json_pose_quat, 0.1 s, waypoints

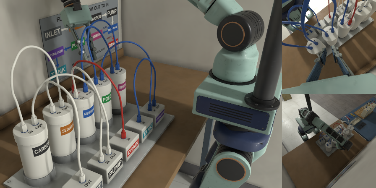R 547 89 245, -45 18 -88, 37 93 0, 23. Base. Camera -118 866 626, 43 -77 -48, -87 -49 1
{"arm": {"position": [0.547, 0.089, 0.245], "rotation": [0.245, -0.182, -0.951, -0.045], "gripper": 0.023}, "base": [0.000, 0.000, 0.000]}

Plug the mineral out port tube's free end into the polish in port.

{"arm": {"position": [0.566, 0.027, 0.261], "rotation": [0.199, -0.219, -0.954, -0.045], "gripper": 0.039}}
